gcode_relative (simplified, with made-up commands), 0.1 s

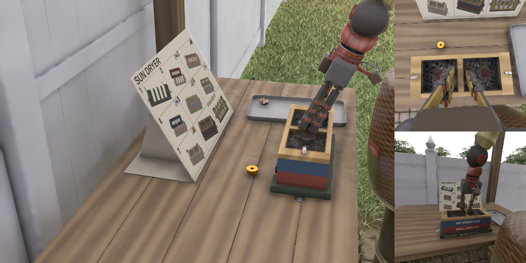R 400 56 131, 35 -12 -93, -34 -94 0, 29. Camera 737 1114 672, -4 -88 -47, -100 6 -2

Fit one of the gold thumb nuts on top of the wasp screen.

G91 G1 X0.0 Y0.0 Z0.0 A0.0 B0.0 C0.0 S29.5
